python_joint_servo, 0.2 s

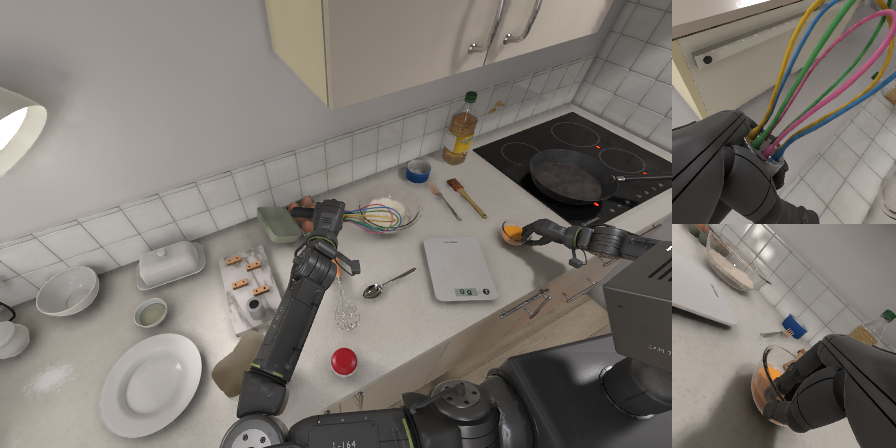R joints 92 81 -112 120 44 -15 40, 505 -261 36, 35 20 -92, 79 47 40, 0, tips 14 29 105, 20 43 106, 3 40 103, -10 41 102, -22 48 92. L joints 51 90 -41 122 56 -15 35, 537 302 270, 72 -26 -64, -57 30 -76, 9, tips 13 -2 105, 16 -25 71, 5 -23 66, -7 -20 65, -15 -30 83. Torso joints 680. Base. Camera 10 398 836, 65 -11 -75, -20 -98 -4
right.servo_j([1.600, 1.421, -1.951, 2.100, 0.761, -0.262, 0.695])
right.gripper.move(0.000)
right.move_thumb(0.014, 0.029, 0.105)
right.move_index(0.020, 0.043, 0.106)
right.move_middle(0.003, 0.040, 0.103)
right.move_ring(-0.010, 0.041, 0.102)
right.move_little(-0.022, 0.048, 0.092)
left.servo_j([0.884, 1.572, -0.708, 2.126, 0.980, -0.255, 0.610])
left.gripper.move(0.009)
left.move_thumb(0.013, -0.002, 0.105)
left.move_index(0.016, -0.025, 0.071)
left.move_middle(0.005, -0.023, 0.066)
left.move_ring(-0.007, -0.020, 0.065)
left.move_little(-0.015, -0.030, 0.083)
torso.move(0.680)
base.move(0.000, 0.000, 0.000)

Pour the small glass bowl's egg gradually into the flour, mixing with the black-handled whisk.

right.servo_j([1.609, 1.423, -1.956, 2.098, 0.779, -0.260, 0.679])
right.move_thumb(0.014, 0.054, 0.095)
right.move_index(0.016, 0.029, 0.099)
right.move_ring(-0.010, 0.039, 0.101)
right.move_little(-0.023, 0.046, 0.091)
left.servo_j([0.884, 1.573, -0.707, 2.127, 0.983, -0.257, 0.608])
left.move_thumb(0.012, -0.003, 0.105)
left.move_index(0.016, -0.025, 0.069)
left.move_middle(0.006, -0.024, 0.064)
left.move_ring(-0.007, -0.019, 0.062)
left.move_little(-0.014, -0.029, 0.083)
